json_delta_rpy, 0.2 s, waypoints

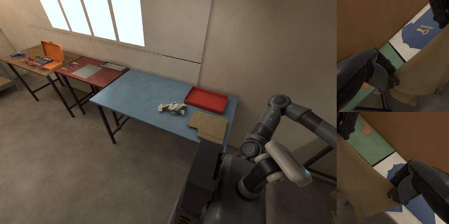R 564 61 315, 8 1 -100, 98 17 8, 3, tips 15 33 123, 24 54 125, 6 53 126, -13 50 122. L 564 252 316, 8 0 -100, -99 14 -8, 3, tips 18 -33 124, 24 -54 125, 6 -52 126, -13 -48 121. Base. Camera -132 -292 965, -29 65 -70, 91 41 1

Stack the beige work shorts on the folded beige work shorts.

{"right": {"position": {"x": -0.3, "y": 0.3, "z": 0.0}, "rotation": {"roll": -0.1, "pitch": 0.0, "yaw": -0.1}, "grip": 0.00, "thumb": {"thumb_x": 5.0, "thumb_y": 31.3, "thumb_z": -13.1}, "index": {"index_x": -0.9, "index_y": -17.5, "index_z": -8.0}, "middle": {"middle_x": 0.0, "middle_y": -14.0, "middle_z": -7.3}, "ring": {"ring_x": -0.3, "ring_y": -2.1, "ring_z": -0.9}}, "left": {"position": {"x": 0.0, "y": 1.9, "z": -0.6}, "rotation": {"roll": -0.4, "pitch": 0.3, "yaw": 0.1}, "grip": 0.01, "thumb": {"thumb_x": 2.4, "thumb_y": -31.5, "thumb_z": -13.6}, "index": {"index_x": -1.1, "index_y": 18.2, "index_z": -8.5}, "middle": {"middle_x": 0.0, "middle_y": 11.6, "middle_z": -6.8}, "ring": {"ring_x": 0.0, "ring_y": -1.2, "ring_z": -0.4}}, "base": {"forward": 0.1, "left": 0.0, "turn_left": 2.4}}
